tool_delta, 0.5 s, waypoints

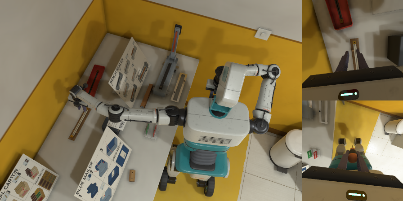R 440 1490 864, 4 99 -9, 96 -6 -25, 29. L -396 1707 907, -4 100 8, 94 6 -32, 30. Base. Camera 1788, 3 87 50, 100 -4 0

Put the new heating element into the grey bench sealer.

R500500500500500500472 L449512497493492503500 B500500500
